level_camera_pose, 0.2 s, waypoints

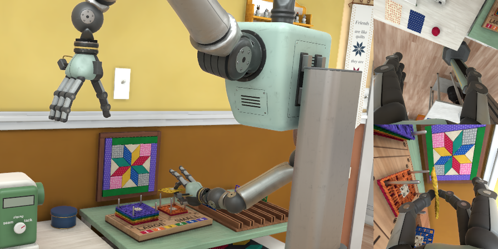R 2 516 1748, -64 15 76, -10 -99 11, 1, tips 0 -9 145, 23 79 145, 0 9 146, -23 88 141. L -247 151 1129, 0 100 0, 63 0 78, 126, tips 0 76 145, 23 -74 147, 0 -74 147, -23 -74 147. Base. Camera 635, 1 14 99, 100 -8 0
R501629687436515576490401511001t500500500i500500500m500500500r500500500 L438538532500600500563500578126t500500500i500500500m500500500r500500500 B500500500

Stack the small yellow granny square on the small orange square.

R501633687436502576498400501000t500511495m500481491r500501499
